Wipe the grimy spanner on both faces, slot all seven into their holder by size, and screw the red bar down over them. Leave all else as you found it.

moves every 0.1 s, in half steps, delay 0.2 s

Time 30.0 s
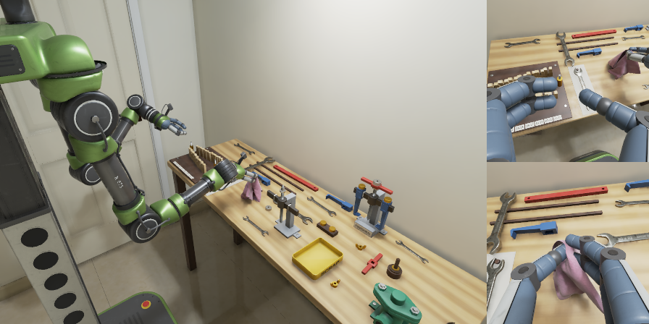C530 R503685528566557549559500419000t500497646i512506648m488504646e413657428 L427643565578557526532500405024t500521629i512480630m488480630e336658508

R500588498
R500578498
R498562498
R498538498
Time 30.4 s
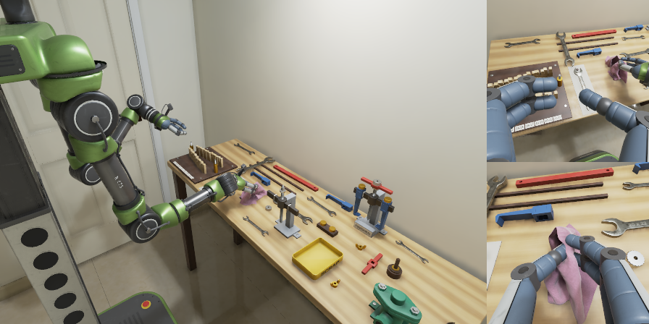C530 R503700528566557549559500419000t500497646i512506648m488504646e413657428 L427643565578557526532500405024t500521629i512480630m488480630e336658508

hold
hold
hold
hold
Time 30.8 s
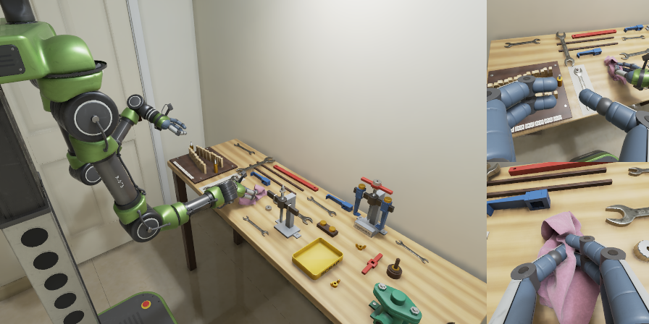C530 R503703528566557549559500419000t500497646i512506648m488504646e413657429 L427643565578557526532500405024t500521629i512480630m488480630e336658508

Rt500513493i500489495m500492497
Rt500494499i500506499m500509501
Rt500476500i500521499m500524501
Rt500471500i500526499m500530501
Rt500471500i500527500m500526500
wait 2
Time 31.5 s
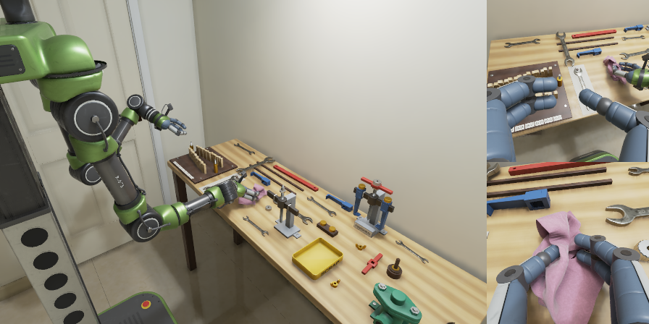C530 R503703528566557549559500419044t500469646i512529647m488531647e413657429 L427643565578557526532500405024t500521629i512480630m488480630e336658508

Rt500497500m500502500
Ri500501500
hold
hold
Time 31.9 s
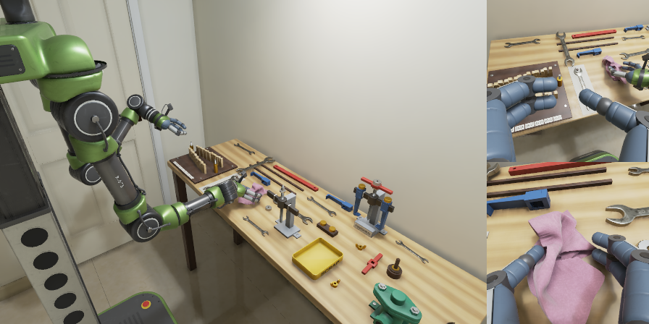C530 R503703528566557549559500419060t500461646i512538647m488538647e413657429 L427643565578557526532500405024t500521629i512480630m488480630e336658508

R500496498
hold
R500494498
R498494498
R498492498
R498488498
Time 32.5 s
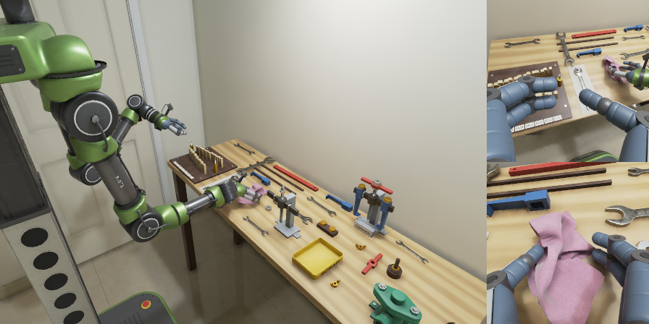C530 R503703528566557549559500419060t500461646i512538647m488538647e413657429 L427643565578557526532500405024t500521629i512480630m488480630e336658508

R500484500
R500480500
R500476498
R495468497
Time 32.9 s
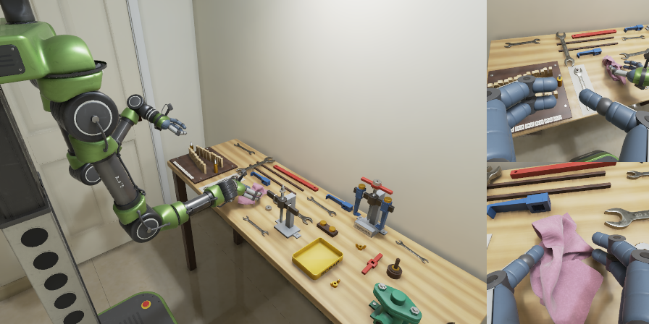C530 R503701528566557549559500419060t500461646i512538647m488538647e413657428 L427643565578557526532500405024t500521629i512480630m488480630e336658508

R490460492
R481448487
R474432480
R470418477
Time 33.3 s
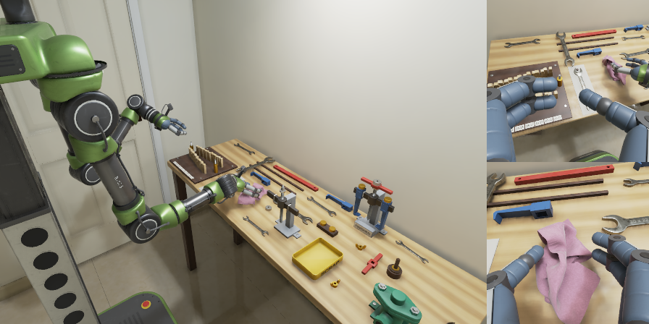C530 R501695527566557549559500419060t500461646i512538647m488538647e412657427 L427643565578557526532500405024t500521629i512480630m488480630e336658508

R469410475
R472418479
R476432482
R483454487
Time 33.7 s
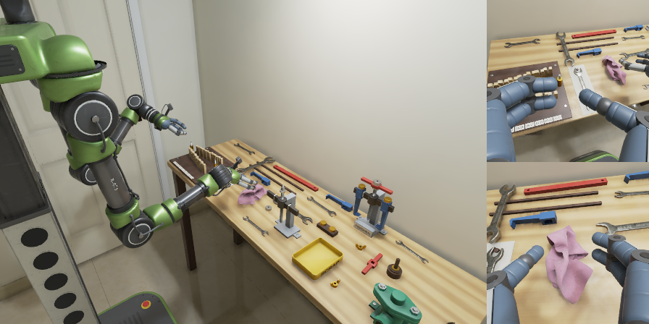C530 R497680523566557549559500419060t500461646i512538647m488538647e407658423 L427643565578557526532500405024t500521629i512480630m488480630e336658508

hold
hold
R498498498
hold
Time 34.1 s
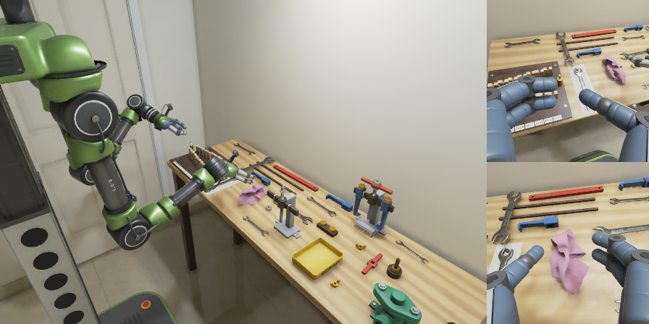C530 R495675522566557549559500419060t500461646i512538647m488538647e406658422 L427643565578557526532500405024t500521629i512480630m488480630e336658508

hold
Rt500498500i500502500m500502500
Rt500490502i500511502m500511502
Rt500480502i500520502m500520502
Rt500474501i500529500m500529500
Rt500476499i500526498m500526498
Rt500483497
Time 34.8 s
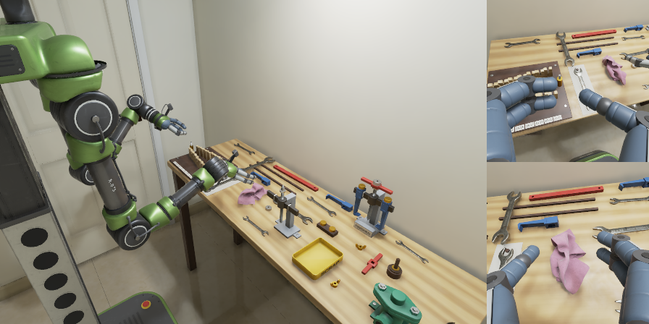C530 R494675522566557549559500419089t500446648i512553649m488553649e406658422 L427643565578557526532500405024t500521629i512480630m488480630e336658508

hold
hold
hold
R495484485498496500500t500509500i500492500m500492500 L509514494495498507500
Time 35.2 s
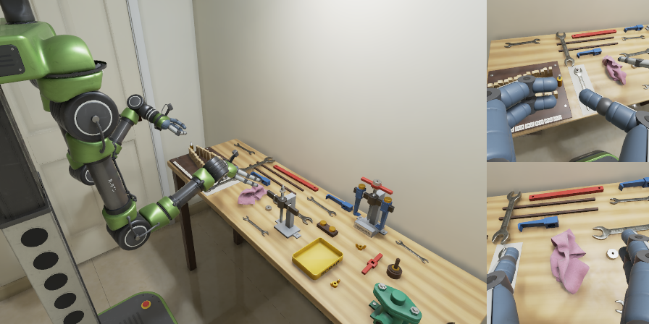C530 R494675522566557549559500419126t500425645i512574647m488574647e406658422 L427643565578557526532500405024t500521629i512480630m488480630e336658508

R489466470498492500500t500512500i500488500m500488500 L523532492488496514500
R483444448496488503500t500512500i500490499m500490499 L540554487480494526500
R478430435497486505500t500511500i500490499m500490499 L554570484471492534500
R476416423495482505500t500511500i500490500m500490500 L566584482467492540500
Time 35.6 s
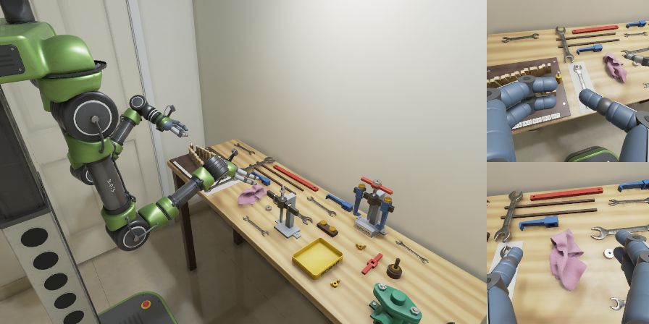C530 R492669517563558551563500422107t500438646i512562647m488562647e405658421 L432650564571566523535496406024t500521629i512480630m488480630e338658509

R473410417495482505500t500511500i500488500m500488500 L572592481465490543500
R473410417495480505500t500511500i500488500m500488500 L574596481463490545500
R474416421495482505500t500511496i500489497m500489497 L573598479463490545500
R478430435495486505500t500511492i500488492m500488492 L573598479463490545500
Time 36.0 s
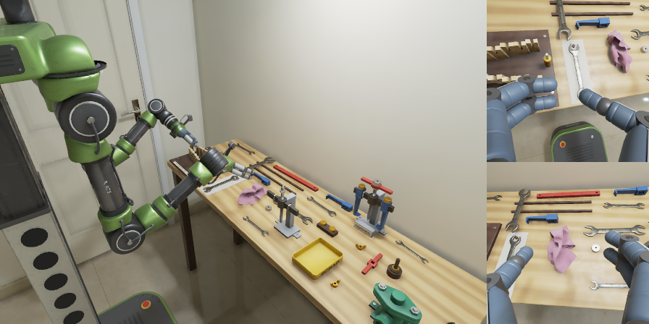C530 R489656505557561555570500428083t500450646i512549647m488549647e403658419 L442664561553584513541488410024t500521629i512480630m488480630e347657517

R483446450495490505500t500513485i500487486m500487486 L573598479463490543500
R489466470496494503500t500512487i500488487m500488487 L570594482465490543500
Rt500511492i500490492m500490492 L564588485468490538500
R497494494500498500500t500511497i500490497m500490497 L552572487473492533500
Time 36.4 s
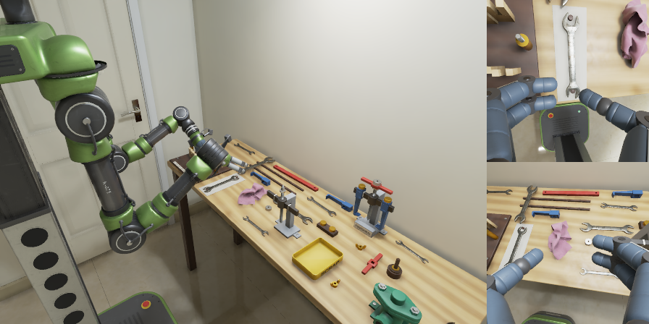C530 R485646496551564557575500434049t500466632i512532634m488532634e406658420 L454681557529596496550481416024t500521629i512480630m488480630e361652525

Rt500506499i500494499m500494499 L538554487480494524500
Rt500505500i500494500m500494500 L521530492488496514500
Rt500503499i500498499m500498499
Rt500509495i500493497m500493497
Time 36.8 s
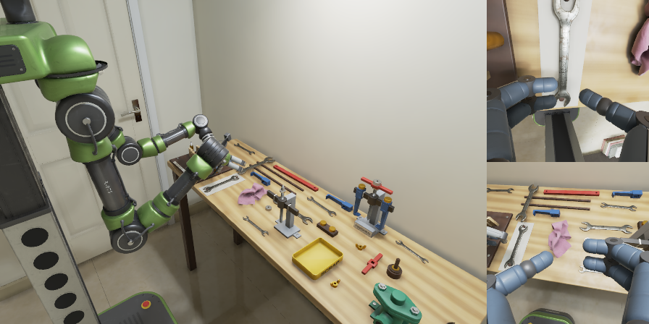C530 R485646495551564558575500434031t500475629i512524631m488523631e406658420 L462692555513598483557479421024t500521629i512480630m488480630e372647530

Rt500502499i500498499m500498499
Rt500506497i500495498m500495498
Rt500497503i500501502m500501502
hold
